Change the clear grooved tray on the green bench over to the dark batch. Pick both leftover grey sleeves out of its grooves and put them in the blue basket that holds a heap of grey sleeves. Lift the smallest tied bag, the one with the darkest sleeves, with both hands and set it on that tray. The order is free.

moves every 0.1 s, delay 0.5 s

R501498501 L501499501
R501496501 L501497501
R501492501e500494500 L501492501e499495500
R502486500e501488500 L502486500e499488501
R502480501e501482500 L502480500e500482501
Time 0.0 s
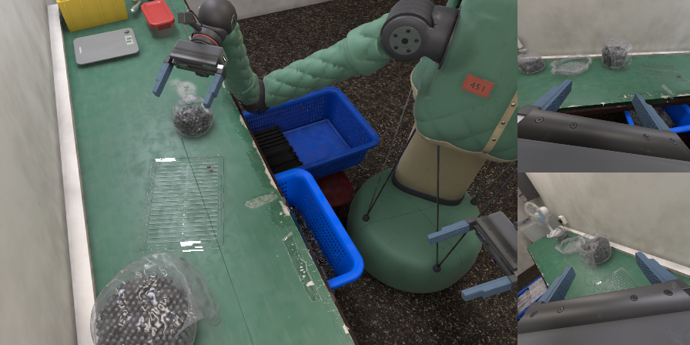C551 R460645416467534412407505537110e499735524 L582666331407530479485520597110e729730333

R502476501e499479499 L502476501e498479500
R501471501e496474499 L501472501e496476498
R501471500e496474499 L501472501e496476498
R501475500e499477499 L501475500e498478499
R502477500e500479500 L501477500e499479500
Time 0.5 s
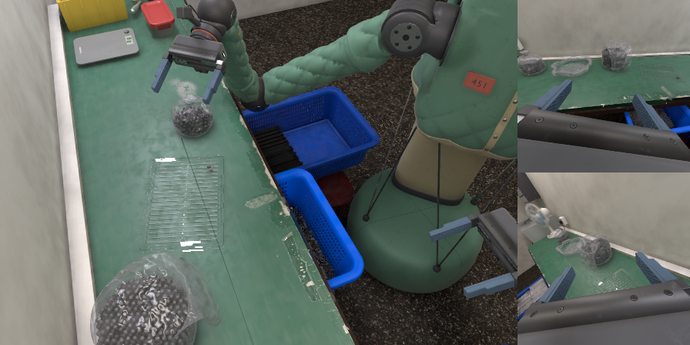C551 R460642416467534412407505537110e499732524 L582663331407530479485520597110e729728332

R502477501e500479500 L501477500e499479500
R502477501e501479500 L502478501e499480501
R501478501e501480499 L502478501e499480501
R501477501e500479499 L501478501e499480501
R501476501e500478500 L501477500e498479500
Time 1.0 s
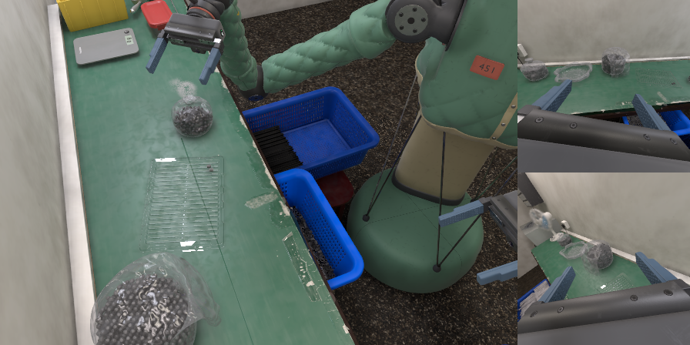C551 R460629416467534412407505537110e498719523 L582650331407530479485520597110e728716332

R502475500e499477500 L501476500e498478500
R502477500e500478500 L502477501e499479500
R502478501e500480499 L502478501e499480501
R501477501e500479499 L501477501e498480500
R502477501e500479499 L501478501e498480500
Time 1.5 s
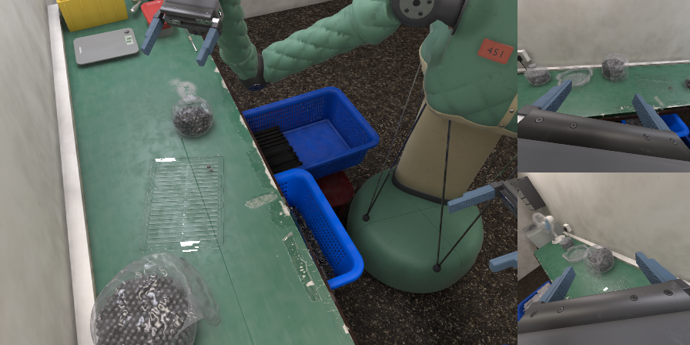C551 R460618416467534412407505537110e498708523 L582639331407530479485520597110e728704332

R502478501e501480500 L501479500e499480501
R502482501e504483500 L502483500e501482503
R501487501e504488500 L502488501e501488503
L502495501
R501498500
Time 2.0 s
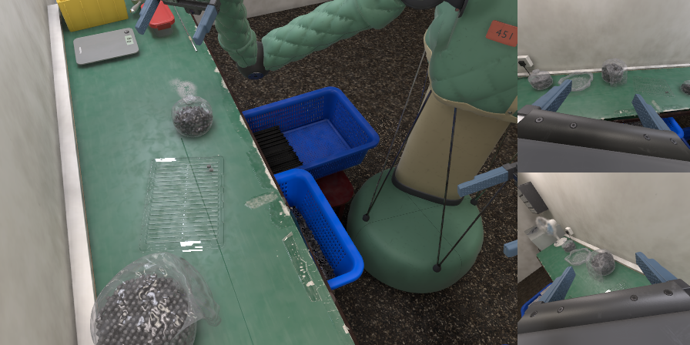C551 R460606416467534412407505537110e498697523 L582627331407530479485520597110e728693332

hold
hold
hold
R503509505502499500460
R503523508505497500460
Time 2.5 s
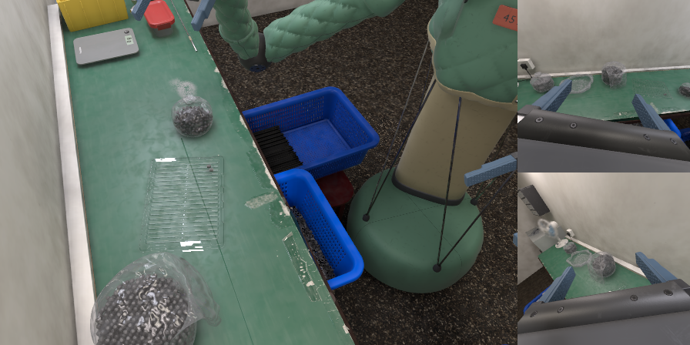C551 R460601416467534412407505537110e500690524 L582622331407530479485520597110e729686333

R503538512509496499460
R503548515511495499460 L501498501
R503555518512494498460
R504555518513493498469
R504555518513494499500
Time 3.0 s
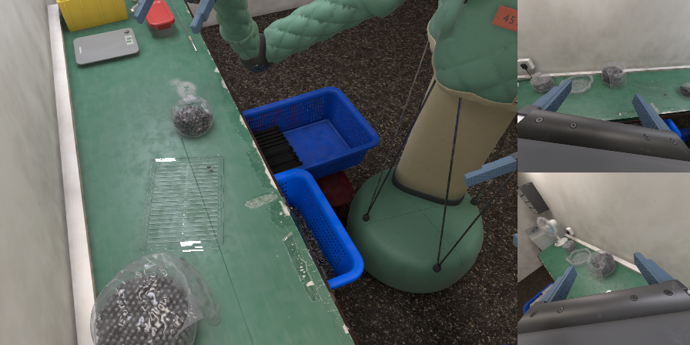C551 R460604417468536412407504536094e500691524 L582621331407530479485520597110e729685333

R504556518513494499500
R503556519513494498500e522507522
R503555519513493498500e520504522
R503556519513493499500e519502523
R503556519513494499500e517500523
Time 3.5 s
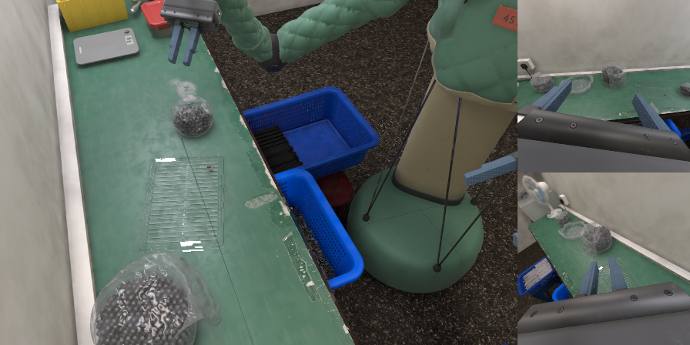C551 R461634426479556420403499525020e515700538 L582621331407530479485520597110e729685333

R503555518512495499500e516499522
R503556518512495499500e515498521
R504555516512494499500e512497518
R503556514512494498500e508495515
R503557509513494498500e502492512
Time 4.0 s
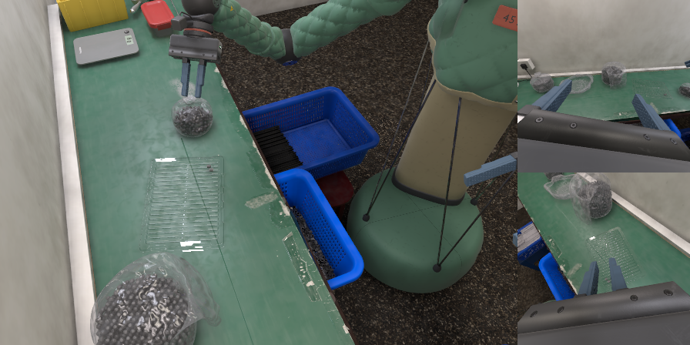C551 R462664436489573433401497513020e527703551 L582621331407530479485520597110e729685333

R503552504513494499500e494490508
R503540500511494499500e489490503
R502527498509496499500e487491499
R501512498505498500500
R501502499
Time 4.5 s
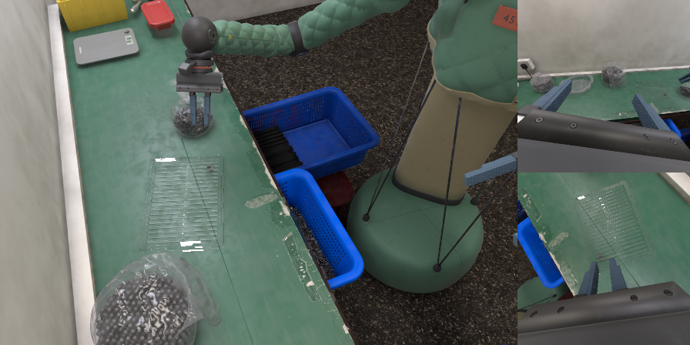C551 R463692443497585448400499503020e534702559 L582621331407530479485520597110e729685333

hold
hold
hold
hold
R501497500
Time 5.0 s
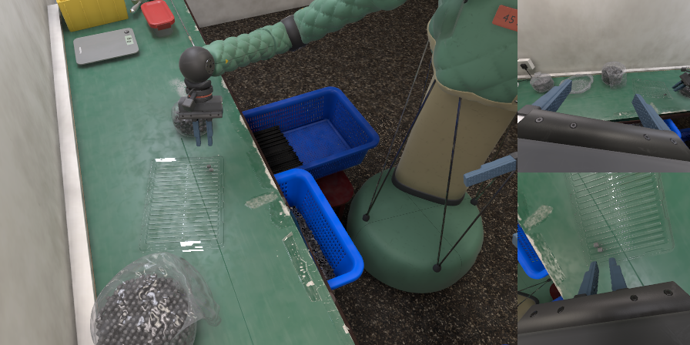C551 R463709442502592462400500496020e531698562 L582621331407530479485520597110e729685333

R502496500
hold
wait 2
R503504493
R505510485500499500500
R507514478
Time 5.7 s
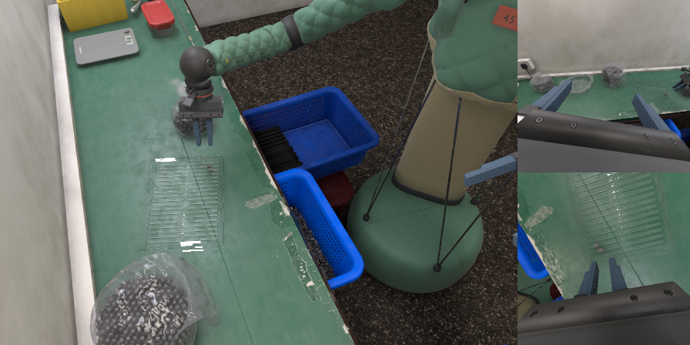C551 R464708442501592461400500496020e531698562 L582621331407530479485520597110e729685333

R508516476
R507516480
R505514486500499500500
R503512493e500506491
R502510497
hold
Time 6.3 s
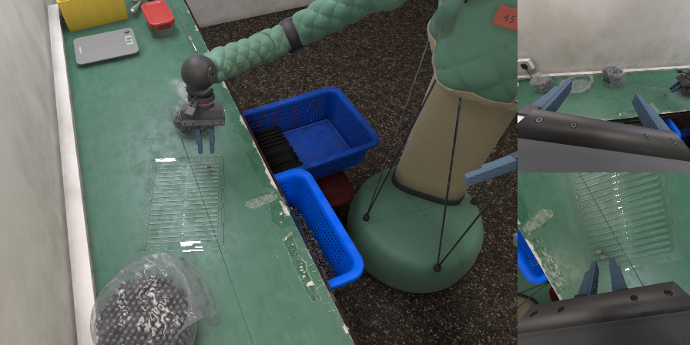C551 R466713435502592462400500495020e529699557 L582621331407530479485520597110e729685333

R501500500
hold
R501499501500500500488
hold
hold
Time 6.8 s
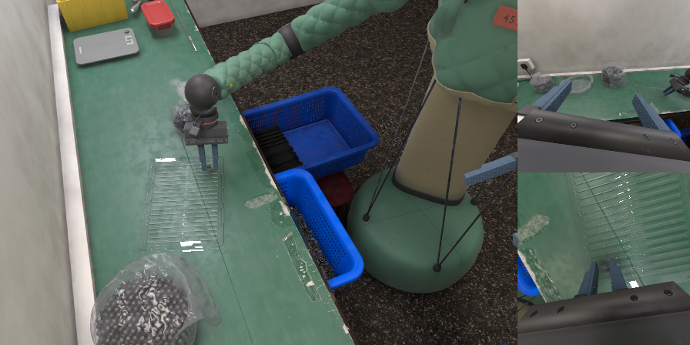C551 R467720430502592462400500494020e529702555 L582621331407530479485520597110e729685333

hold
hold
R501498500500500500497
R501498500500500500505
hold
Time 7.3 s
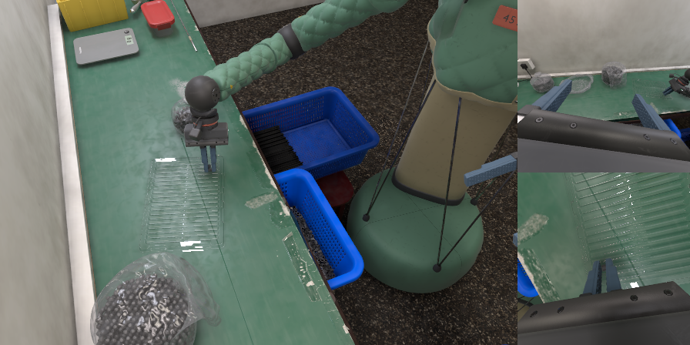C551 R467721430503592462400500494010e530702555 L582621331407530479485520597110e729685333

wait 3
R501488501500501500504
R501477501500503500500
R501464500501508500500
R501455500502513499500e486497489
R505451498502517499500e486499485
R512457496502518499500e488501483
R524474490502518499500e486494492
R536490485502518498500e487490498
R543503482502517498500e492496496
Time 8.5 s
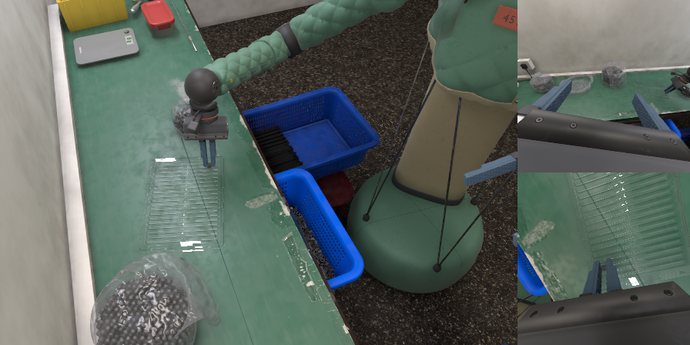C551 R467710430500593463400501502010e526700553 L582621331407530479485520597110e729685333

R547509481502517499500e490494495
R549512480502517499500e489496491
R548511480501517498500e480488490
R549512479501517498500e473482487
R548511480502516498500e470482480
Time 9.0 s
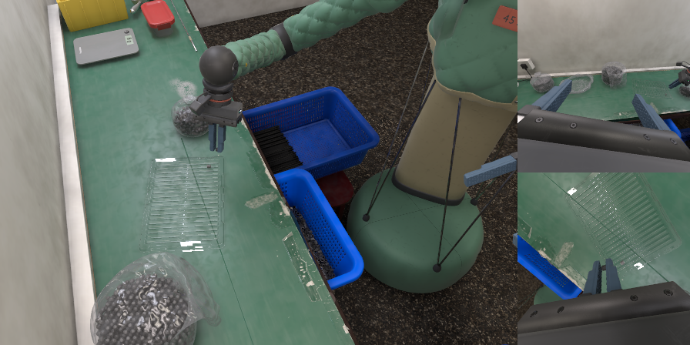C551 R476697426491594467405502531010e521698550 L582621331407530479485520597110e729685333

R549511480502516498500e469484472
R549512480501517498500e469487465
R549513480501517498500e472491459
R547516481502516498500e480499455
R539521484502516498500e489505458
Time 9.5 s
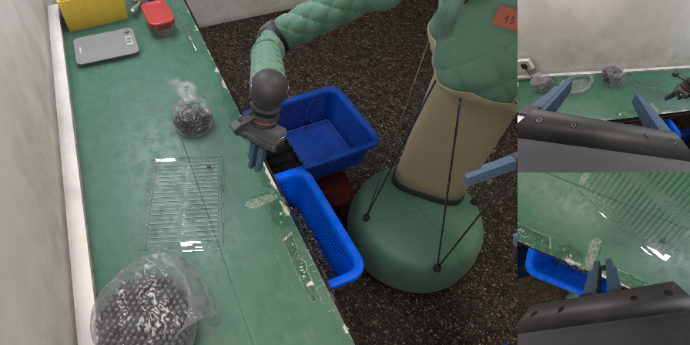C551 R503704414483595476421502562010e510691545 L582621331407530479485520597110e729685333

R530529487502517498500e495508466
R516539493502517498500e492499478
R504545498501515498500e489490488
R500551500501510499500e495495497
R500551501e506507501
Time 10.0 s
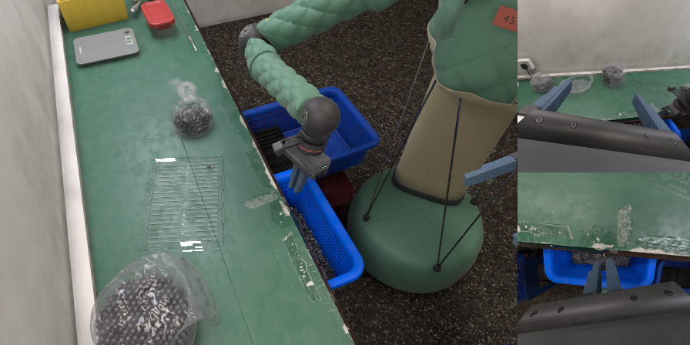C551 R526711404479596483441501581010e499687530 L582621331407530479485520597110e729685332

R501546501
R501538501
R501529500
R501522500
R501511500
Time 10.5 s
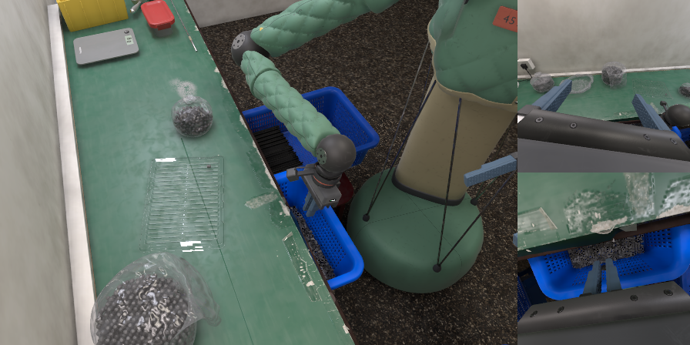C551 R533735400479597492465500594010e497687521 L582621331407530479485520597110e729685333

hold
R501499500
hold
hold
hold
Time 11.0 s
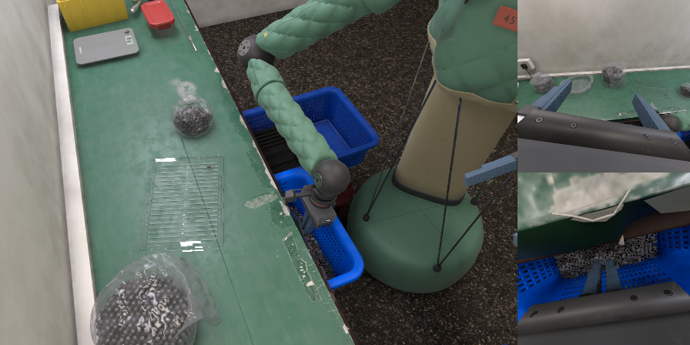C551 R533752401479597492465500594010e500692522 L582621331407530479485520597110e728685332

R501498501500500500510
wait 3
R500493500
R501482500
R501468500
R500455501
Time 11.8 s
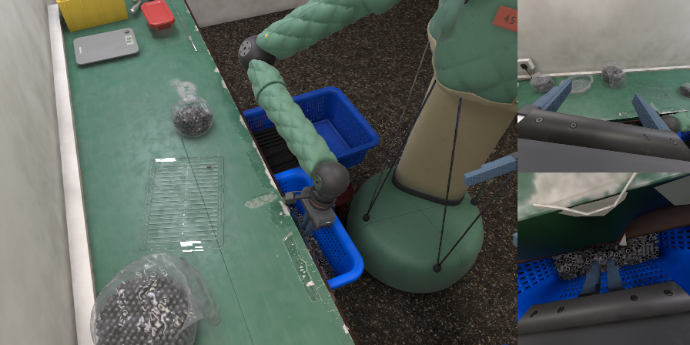C551 R533753401479597492465500594020e501692523 L582621331407530479485520597110e728685333

R501446500499496500500
R502443500498489501500
R500445501498484501500
R495450504498481502500
R486462510498481502500
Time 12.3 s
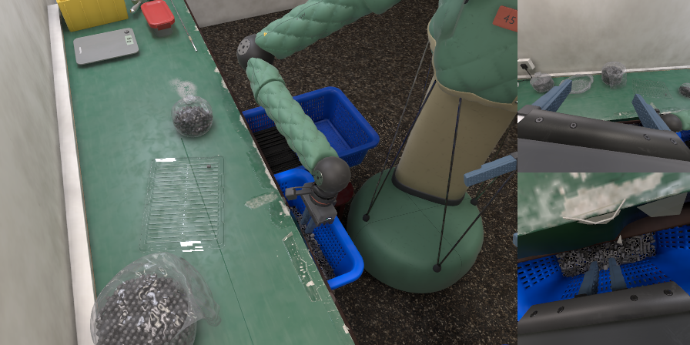C551 R533746401479597492465500594020e499690522 L582621331407530479485520597110e729685333

R474472516498481501500
R466481520498482501500
R464488521498485501500
R466494520499487501500
R468495519499487501500
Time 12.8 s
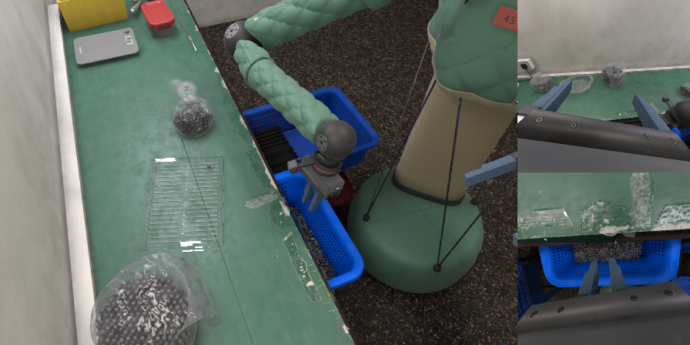C551 R532719401479597485447502585020e489676522 L582621331407530479485520597110e729685333

R469495518498488501500
R470495518498488501500
R469495519499487501500e498420499
R464494522499485501500e505431501
R459493524498484501500e509435503
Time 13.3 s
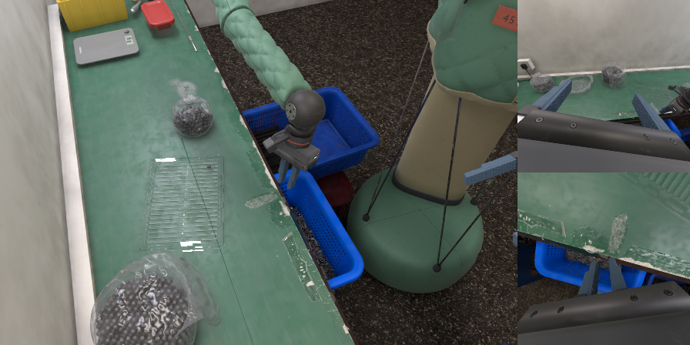C551 R516711411483596476424503565020e477637538 L582621331407530479485520597110e729685333

R455494527498483501500
R454494528498482502500
R454494529498482502500e511443482 L502499500
R458496526498483501500
R466499519498485501500
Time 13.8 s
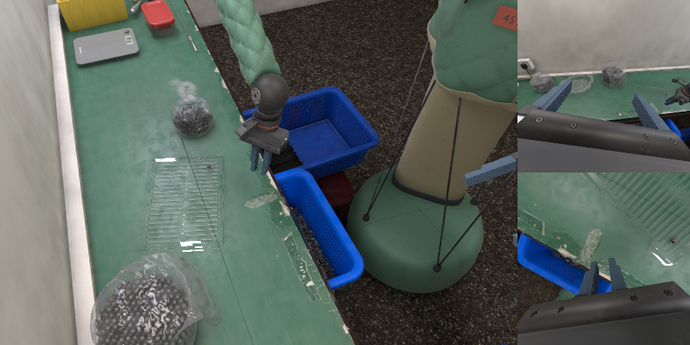C551 R499709420488595471411503545020e475591540 L582621331407530479485520597110e729685333

R474503513498487502500
R481506509498489502500 L501499501
R489509505499490501500e494531522
R498509500499492500500e493535520
Re495522510
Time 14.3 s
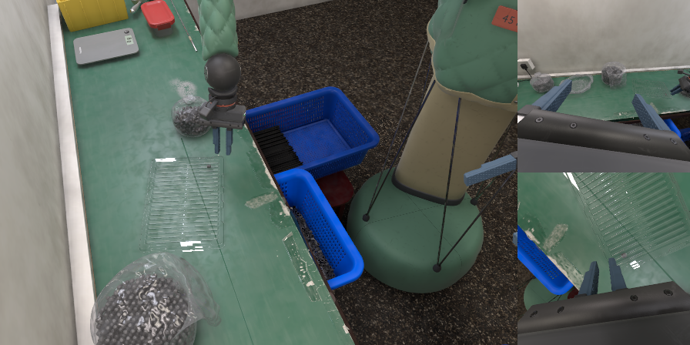C551 R473707435497593464401502512020e482553530 L582621331407530479485520597110e729685332

hold
R502498500
hold
hold
hold
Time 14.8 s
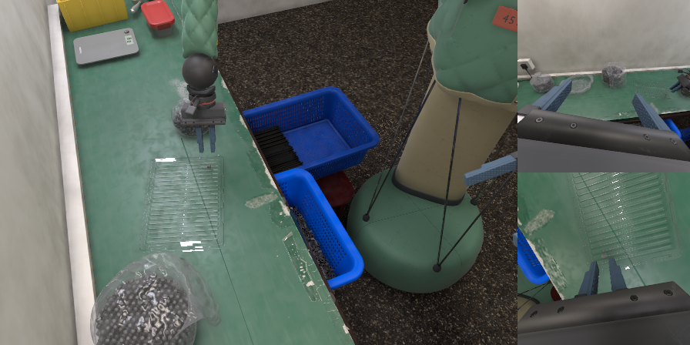C551 R465711438502592462400500495020e481560535 L582621331407530479485520597110e729685333

hold
R501498501
R502498501
hold
hold
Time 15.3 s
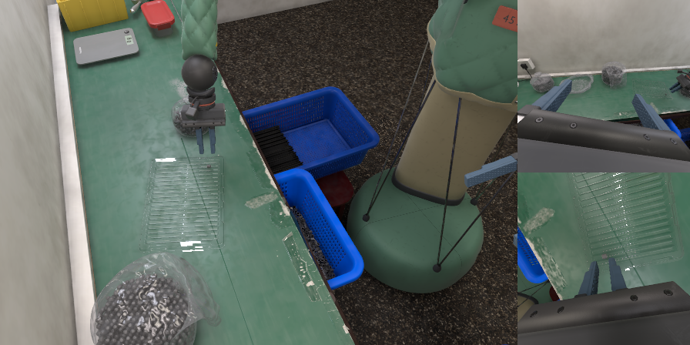C551 R466711438502592462400500494020e480561535 L582621331407530479485520597110e729685333

hold
hold
hold
hold
hold
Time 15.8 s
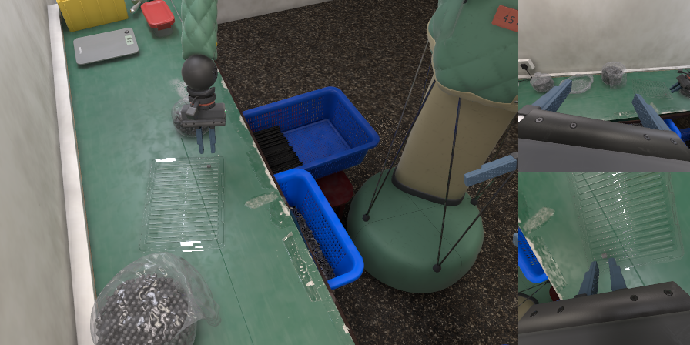C551 R466711438502592462400500494020e480560535 L582621331407530479485520597110e729685333

hold
hold
hold
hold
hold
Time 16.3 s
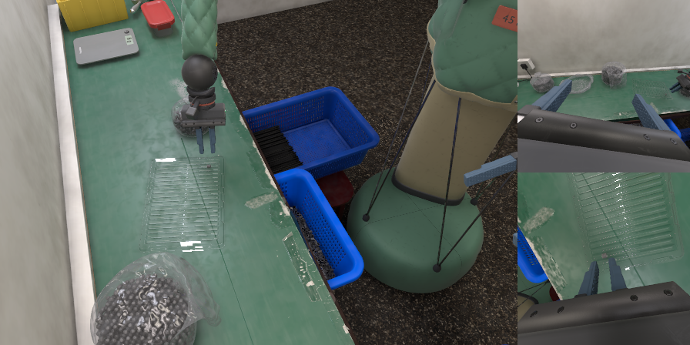C551 R466712438502592462400500494020e480560535 L582621331407530479485520597110e729685333

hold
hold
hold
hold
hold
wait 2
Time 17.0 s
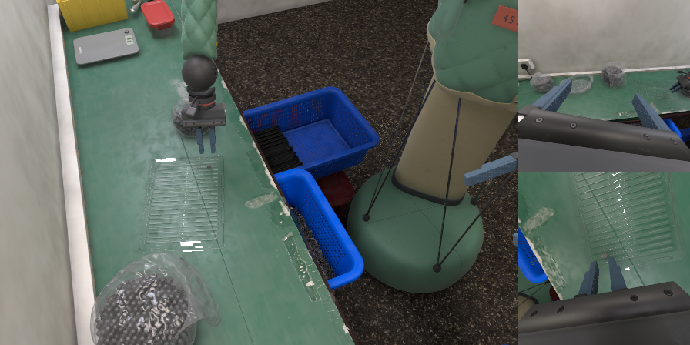C551 R466712438502592462400500494020e480560535 L582621331407530479485520597110e729685333

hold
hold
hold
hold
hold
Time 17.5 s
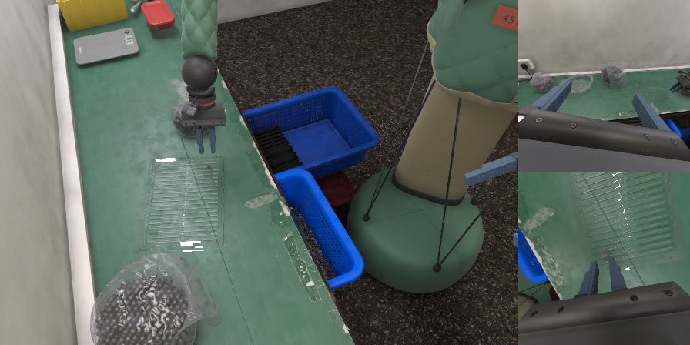C551 R466712438502592462400500494020e480560535 L582621331407530479485520597110e729685333

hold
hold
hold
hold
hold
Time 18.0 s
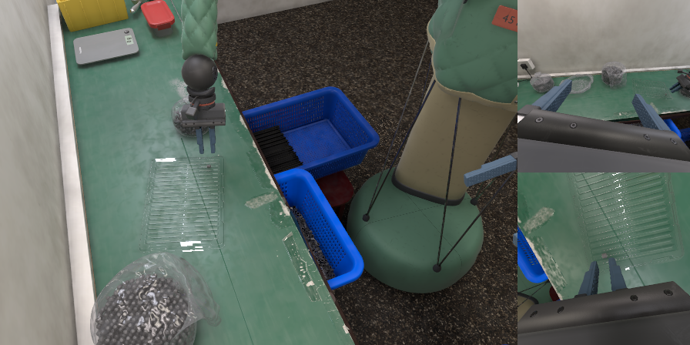C551 R466712438502592462400500494020e480560535 L582621331407530479485520597110e729685333

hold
R501505495
R500512489
R500516487
R500515490
R501513494
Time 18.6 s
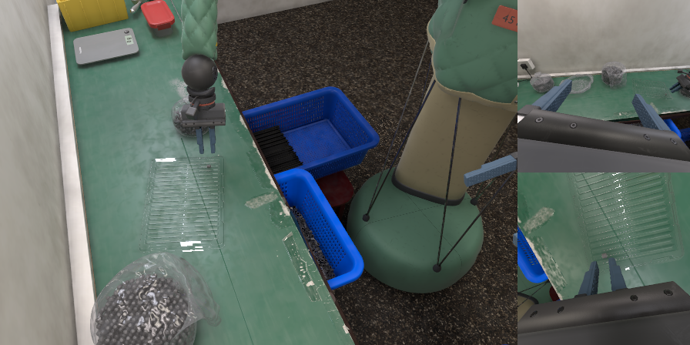C551 R466712438502592462400500494020e480560535 L582621331407530479485520597110e729685333

R502509498
R502504500
hold
hold
R501499500500500500489
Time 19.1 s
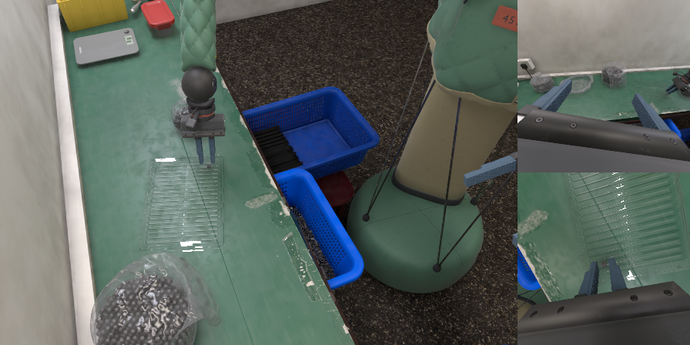C551 R465719433503592462400500494020e477571534 L582622331407530479485520597110e729685333

hold
R501498501
R501498501500500501497
hold
hold
